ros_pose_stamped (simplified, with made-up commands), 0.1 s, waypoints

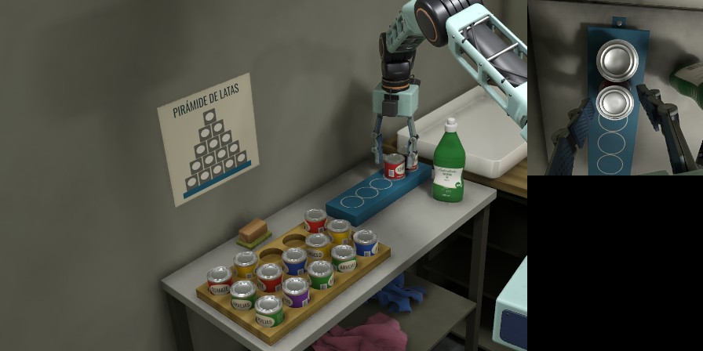R 546 -371 83, 1 1 -100, -98 -19 -1, 67. Camera -126 871 795, 59 -66 -47, -78 -62 -9
pose: {position: {x: 0.5459, y: -0.3708, z: 0.0833}, orientation: {x: -0.772, y: 0.635, z: -0.001, w: 0.004}}
gripper: {position: 0.0665}

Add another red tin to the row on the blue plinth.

pose: {position: {x: 0.5459, y: -0.3708, z: 0.1033}, orientation: {x: -0.772, y: 0.635, z: -0.004, w: 0.002}}
